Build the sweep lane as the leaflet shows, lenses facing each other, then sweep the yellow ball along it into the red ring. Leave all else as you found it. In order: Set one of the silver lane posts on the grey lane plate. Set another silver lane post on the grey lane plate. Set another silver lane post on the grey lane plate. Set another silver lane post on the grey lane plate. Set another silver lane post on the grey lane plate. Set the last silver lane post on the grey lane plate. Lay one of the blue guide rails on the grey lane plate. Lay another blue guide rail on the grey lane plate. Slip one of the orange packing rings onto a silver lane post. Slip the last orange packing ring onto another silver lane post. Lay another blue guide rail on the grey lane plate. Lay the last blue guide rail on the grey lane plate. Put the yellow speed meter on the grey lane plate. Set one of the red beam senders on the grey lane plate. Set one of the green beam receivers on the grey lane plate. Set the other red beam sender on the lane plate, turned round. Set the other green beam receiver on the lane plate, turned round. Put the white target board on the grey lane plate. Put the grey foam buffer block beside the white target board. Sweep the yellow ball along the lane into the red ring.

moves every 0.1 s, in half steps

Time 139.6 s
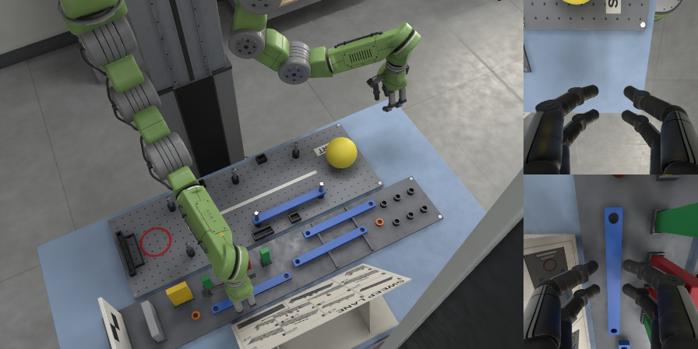C559 R471822350500600500459500591031t518477647i518523647m482523647r482477647e432742415 L588797497499600500460500592031t518524647i518476646m482476646r482523646e514755502

L497498501
R497500503
R495514502500502500500
R495528502
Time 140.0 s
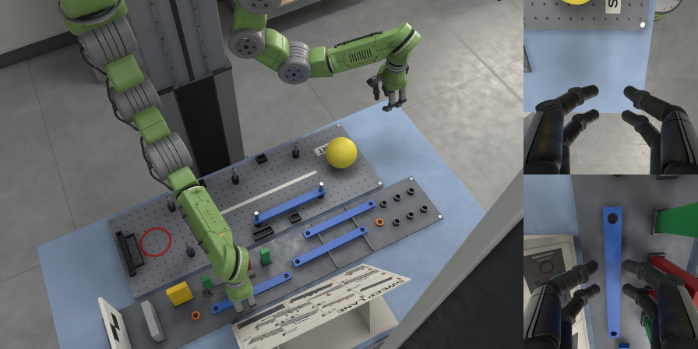C559 R470824351499600500459500591031t518477647i518523647m482523647r482477647e432743415 L588796497499600500460500592031t518524647i518476646m482476646r482523646e514755502

R497534503
R497530501
R497518501
hold
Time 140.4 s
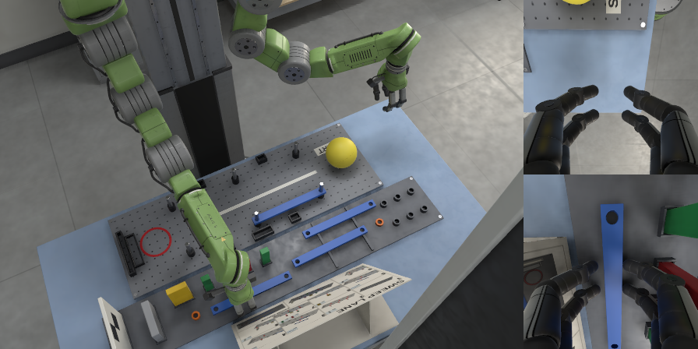C559 R470829350499600500459500591031t518477647i518524647m482524647r482477647e432743414 L588797497499600500460500592031t518524647i518476646m482476646r482523646e514755502

Rt500505500i500494500m500495500r500505500
Rm500495500
Rt500505500m500495500
Rt500505500i500494500m500495500r500505500
Rt500501500i500498500m500499500r500501500
